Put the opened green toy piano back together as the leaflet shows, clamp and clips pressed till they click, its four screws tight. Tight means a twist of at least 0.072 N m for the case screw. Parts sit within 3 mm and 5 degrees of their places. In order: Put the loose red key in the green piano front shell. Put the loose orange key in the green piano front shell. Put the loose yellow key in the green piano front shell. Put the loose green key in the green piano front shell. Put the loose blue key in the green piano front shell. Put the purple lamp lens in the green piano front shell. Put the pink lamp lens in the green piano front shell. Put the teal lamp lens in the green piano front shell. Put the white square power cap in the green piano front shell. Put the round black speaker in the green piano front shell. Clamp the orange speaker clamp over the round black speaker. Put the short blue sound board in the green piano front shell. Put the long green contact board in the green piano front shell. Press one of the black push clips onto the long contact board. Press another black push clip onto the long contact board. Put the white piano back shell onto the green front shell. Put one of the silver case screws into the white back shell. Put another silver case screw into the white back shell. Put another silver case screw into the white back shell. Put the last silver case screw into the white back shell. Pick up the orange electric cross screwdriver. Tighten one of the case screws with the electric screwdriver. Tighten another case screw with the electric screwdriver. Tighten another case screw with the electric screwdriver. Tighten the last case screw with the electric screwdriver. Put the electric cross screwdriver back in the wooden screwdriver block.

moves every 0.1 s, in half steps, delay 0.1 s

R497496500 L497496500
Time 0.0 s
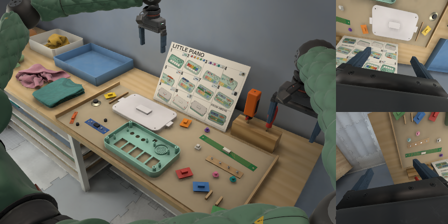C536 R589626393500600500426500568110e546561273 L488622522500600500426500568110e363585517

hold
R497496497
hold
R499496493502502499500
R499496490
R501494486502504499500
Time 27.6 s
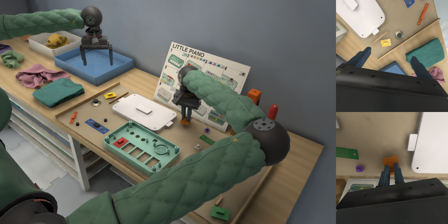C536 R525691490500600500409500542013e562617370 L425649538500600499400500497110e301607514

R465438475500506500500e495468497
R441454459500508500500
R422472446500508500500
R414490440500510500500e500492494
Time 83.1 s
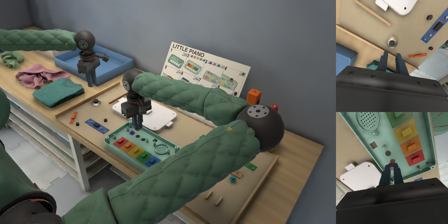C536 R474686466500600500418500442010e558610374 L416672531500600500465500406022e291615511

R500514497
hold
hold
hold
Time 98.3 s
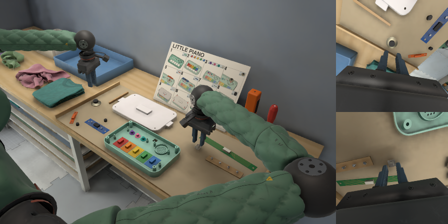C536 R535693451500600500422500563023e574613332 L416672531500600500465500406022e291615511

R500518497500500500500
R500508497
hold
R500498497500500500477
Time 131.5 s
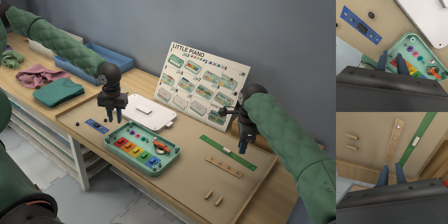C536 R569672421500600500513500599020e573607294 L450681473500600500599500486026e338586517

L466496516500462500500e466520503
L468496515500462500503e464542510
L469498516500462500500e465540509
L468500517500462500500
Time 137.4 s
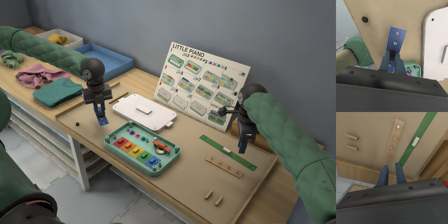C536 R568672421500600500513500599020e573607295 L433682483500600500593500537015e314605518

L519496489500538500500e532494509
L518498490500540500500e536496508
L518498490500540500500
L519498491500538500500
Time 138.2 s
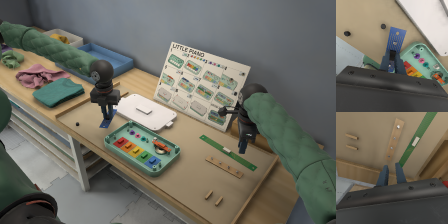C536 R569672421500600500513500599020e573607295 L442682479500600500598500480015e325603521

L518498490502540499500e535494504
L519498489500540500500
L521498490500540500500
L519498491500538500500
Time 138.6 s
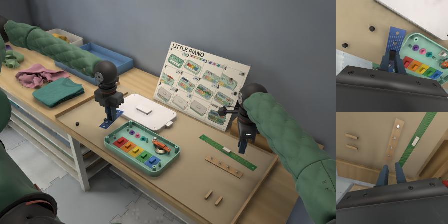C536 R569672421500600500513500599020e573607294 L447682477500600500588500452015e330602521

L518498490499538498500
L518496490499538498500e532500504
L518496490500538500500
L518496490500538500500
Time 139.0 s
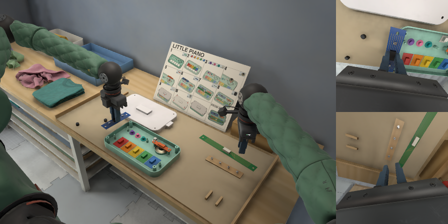C536 R569672421500600500513500599020e573607294 L451682476500600500571500429015e336602522

L518498490500540500500
L519498491500540500500
L519498491502538499500
L518498490500538497500e530498501
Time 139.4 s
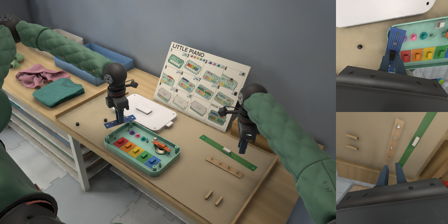C536 R569672421500600500513500599020e573607294 L456682474499600500546500411015e342602523

L518498490499538498500e533502501
L518496490500538500500e532506504
L518498490500538500500e532508504
L518498490500538500500e532508504
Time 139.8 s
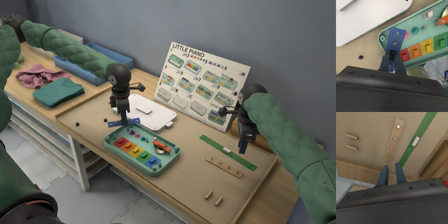C536 R569672421500600500513500599020e573607294 L460681471500600500519500402015e347602523

L518498493500538500500e531508502
L518496493500540500500e531508502
L518498490499540498500e533510501
L518498490499538498500
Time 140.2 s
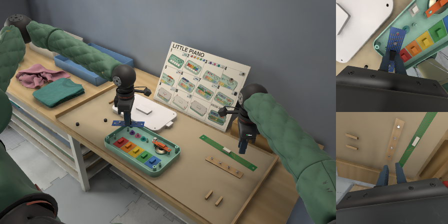C536 R569672421500600500513500599020e573607294 L464682470500600500490500401015e352602523

L516498491502538499500
L516498491502538499500
L518500490500538500500
L519502491500538500500
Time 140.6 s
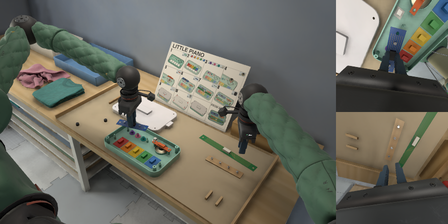C536 R569672421500600500513500599020e573607294 L469682468500600500462500408015e357603524

L518506493500536500500e528508502
L515514493500532500500
L508518493500524500500
L503520497499512498500
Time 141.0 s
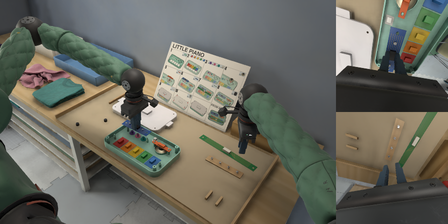C536 R569672421500600500513500599020e573607294 L473684466500600500440500420015e363605524

L500512500499504498500
hold
hold
hold
hold
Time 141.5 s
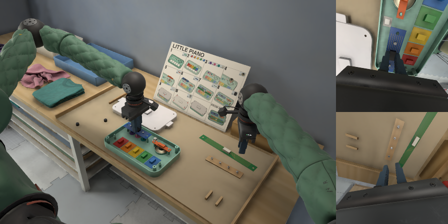C536 R569672421500600500513500599020e573607294 L473687466500600500437500422015e364607524

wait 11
L496504501
L496512501
L497514500
L497514500
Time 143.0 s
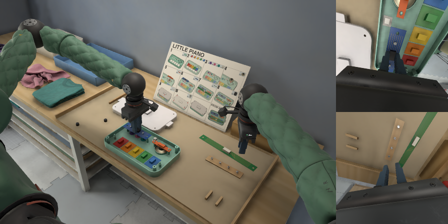C536 R569672421500600500513500599020e573607294 L473688466500600500437500422015e364608524

L497514500
L497512500
hold
hold
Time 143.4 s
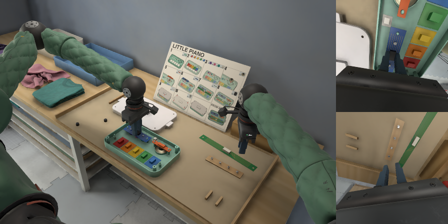C536 R569672421500600500513500599020e573607294 L473692466500600500437500422015e364610525

hold
L497498500500502500510
L497498500500502500509
hold
hold
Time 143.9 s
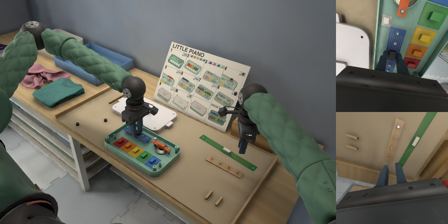C536 R569672421500600500513500599020e573607294 L473692466500600500436500423025e364610525

hold
hold
R495498507500506500500 L498482501
R495502515500512500503 L496464501502498499500e499482496
R491508526500520500500 L484444506502494499500
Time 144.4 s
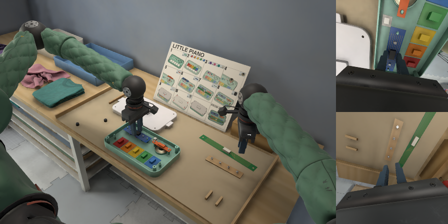C536 R568672422500600500516500599020e573607295 L473690466500600500436500423024e364609525

R489510536500528500500 L469434513500488500500
R490512543499532498500 L443446528500478500500
R490514546499534498500 L420466542500470500500e405500500
R488516547500534500500e501496562 L406478550500466500500e390508498
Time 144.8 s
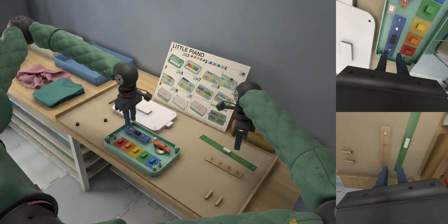C536 R567675430500600499536500593023e574606303 L464679471500600501446501416024e354604524

R488514547502536499504e500496561 L400484549498464501500e386516493
R490514546502534499500e500500561 L403488547498462501500e387522489
R490516543500534500500e500504561 L404490548500462500500e389526482
R493524541500530500500e500508558 L403488550501462502500e387530479
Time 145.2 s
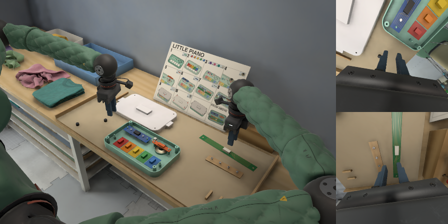C536 R565679440500600500559500581027e573605314 L444676481500600499471500404024e328606522

R493530532500524500500e499512551 L403486550501464502500e390534474
R497530518500516500500 L404486548501464502500e394536470
R498524507 L406486547500464500500e398540464
R499512498 L413488543500466500500e410538464
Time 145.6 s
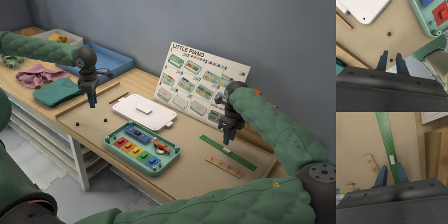C536 R564686446500600499571501570027e573606322 L423674493500600500499500400024e301614515

L424490537501470502500e427536468
L444492527501478502500e453526477
L466492516501486502500
R502498499 L485494507
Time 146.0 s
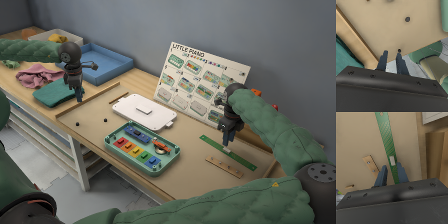C536 R564687446500600499571500570027e573607323 L408672500501600500518500402024e283622507

L496496501
hold
L500496497500500500500
hold
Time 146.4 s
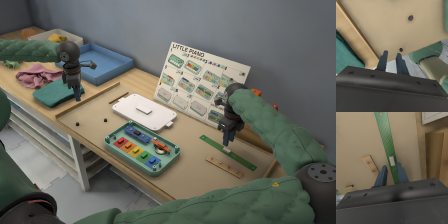C536 R564687446500600499571501571027e573607323 L407672501500600500520500402024e281623506

hold
L502496496
R500496494 L503496495
hold
R500498497
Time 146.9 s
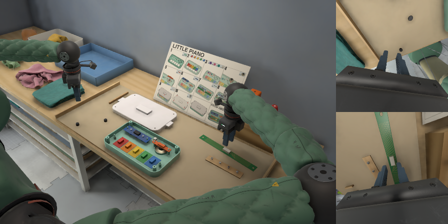C536 R564687446500600499571501571027e573607323 L407672501500600500520500402024e281622507

hold
hold
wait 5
R500512497
R500528497
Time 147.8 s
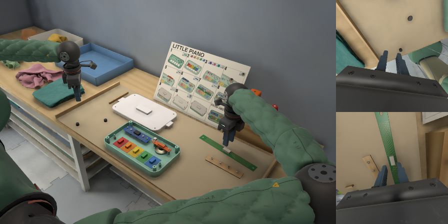C536 R564687446500600499571501571027e573607323 L407672501500600500520500402024e281622507

R502542499
R502542499503502500500
R500534497
R500522497
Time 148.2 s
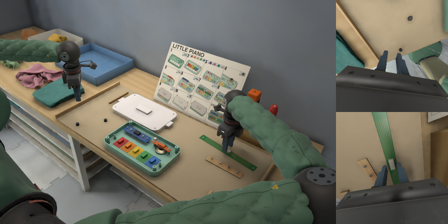C536 R564695446500600500571500570027e574611323 L407672501500600500520500402024e281622507

R500510497
hold
hold
R499498498500500500473
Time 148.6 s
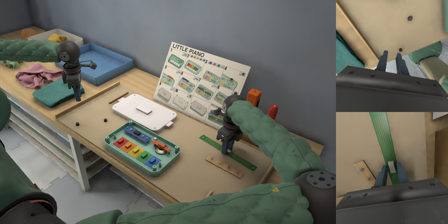C536 R564698446500600500572500570027e575612323 L407672501500600500520500402024e281622507

hold
hold
hold
hold
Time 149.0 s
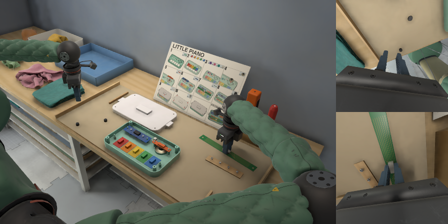C536 R564698446500600500572500570013e575613323 L407672501500600500520500402024e281622507

hold
R500480497
R500460497500498500500e495482510
R496438498500494500500
R490430498500490500500
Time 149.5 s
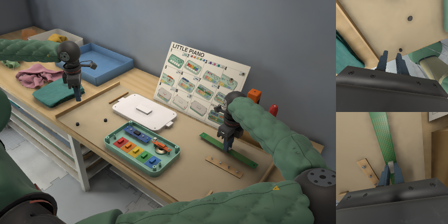C536 R564693446500600500571500571013e574610323 L407672501500600500520500402024e281622507

R479442497500480500500
R469458495500468500500
R465474496500462500500
R463486497500462500500e497496515
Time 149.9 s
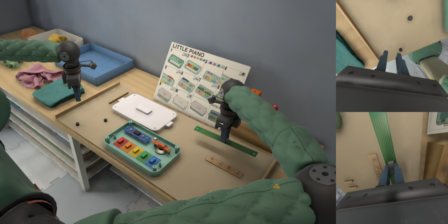C536 R559682446500600500557500582013e573606322 L407672501500600500520500402024e281622507

R462494496500462500500e497496518
R462496496500462500500
R462498496500462500500
R463498497500462500500
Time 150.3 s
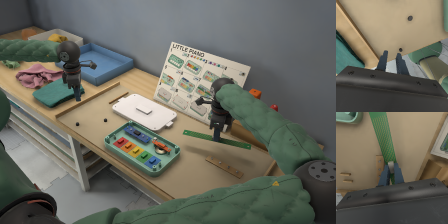C536 R551681446501600500531500595013e573605323 L407672501500600500520500402024e281622507

R462496496501460502500
R462496496500460503500
R462498496498462501500e499502520
R462498496500462500500e497500521
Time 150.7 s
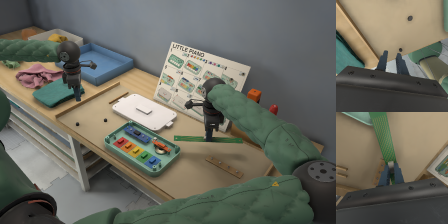C536 R543681445500600500502500600013e573606324 L407672501500600500520500402024e281622507

R462498496500462500500e499504520
R462498496500462500500e500506518
R462498496500460500500e500506518
R462498496500460500500e499506520
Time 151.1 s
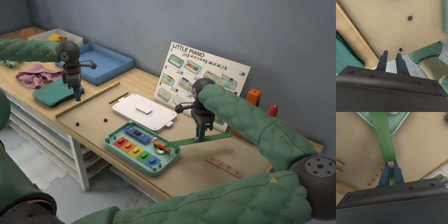C536 R534681445500600500473500596013e573606326 L407672501500600500520500402024e281622507

R462498496500462500500e499506520
R463496497500462500500e500506518
R462496496501462502500e498508523
R462498496501462502500e497506524
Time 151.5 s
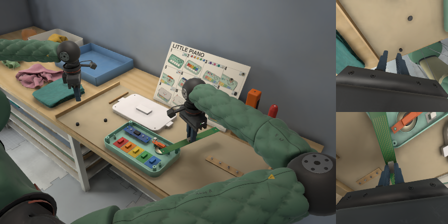C536 R526681445500600500447500585013e572606329 L407672501500600500520500402024e281622507

R462498496500460500500
R462496496500462500500
R462498496500462500500
R465498496500462500500
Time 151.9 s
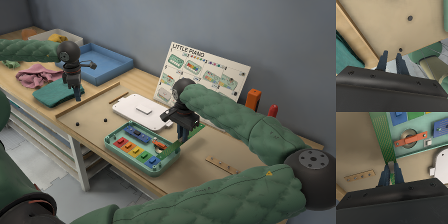C536 R518681444500600500424500565013e572606332 L407672501500600500520500402024e281622507

R463498497500462500500
R462496496500460500500e497502524
R462498496500460500500e495500525
R462498496500462500500e497504524
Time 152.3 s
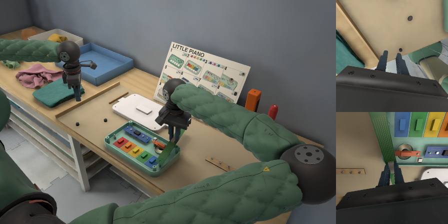C536 R510681444500600500409500540013e572607335 L407672501500600500520500402024e281622507

R462498496498462501500e497508527
R462496496501462502500e495510528
R462498496501462502500e495510528
R462498496500462500500e495506528
